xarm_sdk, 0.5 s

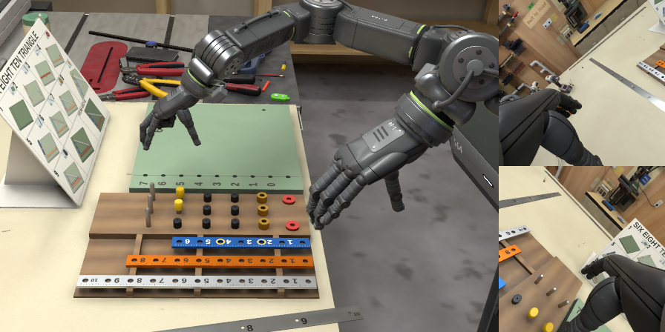R 649 -218 175, -1 3 -100, 100 -4 -1, 81, tips 13 -11 103, 20 89 104, 5 90 105, -8 34 56, -18 33 50. L 471 319 394, 0 0 -100, -100 0 0, 81, tips 13 10 103, 18 -89 104, 3 -90 105, -11 -90 102, -24 -88 86. Base. Camera 710 879 829, -16 -82 -54, -98 17 3
right.set_servo_cartesian([649.2, -217.9, 175.4, -179.5, -1.5, 87.9])
right.set_gripper_position(850)
right.move_thumb(12.7, -10.6, 103.2)
right.move_index(19.7, 89.0, 104.3)
right.move_middle(5.5, 89.6, 105.3)
right.move_ring(-8.2, 34.1, 55.9)
right.move_little(-17.5, 32.7, 50.0)
left.set_servo_cartesian([471.0, 318.6, 393.6, 179.9, -0.1, -90.0])
left.set_gripper_position(850)
left.move_thumb(12.6, 10.4, 103.3)
left.move_index(17.7, -89.1, 104.2)
left.move_middle(3.4, -89.5, 105.2)
left.move_ring(-10.5, -90.1, 102.1)
left.move_little(-23.7, -87.9, 85.7)
base.move(0.0, 0.0, 0.0)

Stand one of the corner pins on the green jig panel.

right.set_servo_cartesian([646.7, -246.3, 146.7, -179.9, -0.2, 86.5])
right.move_thumb(12.5, -10.3, 103.3)
right.move_index(19.8, 89.0, 104.3)
right.move_ring(-7.9, 33.9, 56.5)
right.move_little(-17.3, 32.7, 49.8)
left.set_servo_cartesian([471.1, 319.3, 393.3, 179.9, -0.1, -90.0])
base.move(0.1, -0.1, 0.0)
